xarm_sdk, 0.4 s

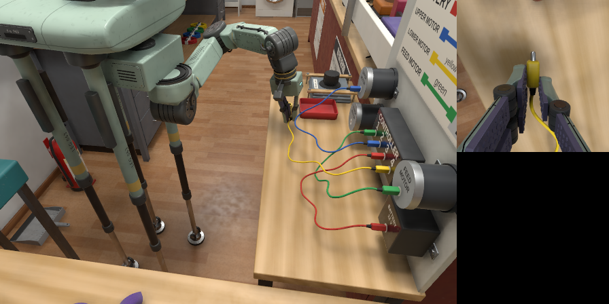R 555 161 68, 18 12 -98, 98 -13 17, 12. Base. Camera 658 -647 598, -29 70 -65, 94 35 -4
arm.set_servo_cartesian([555.1, 160.9, 68.3, 170.2, -8.2, 84.0])
arm.set_gripper_position(84)
base.move(0.0, 0.0, 0.0)

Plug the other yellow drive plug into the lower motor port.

arm.set_servo_cartesian([585.9, 167.8, 76.7, 163.8, -8.0, 69.2])
arm.set_gripper_position(0)
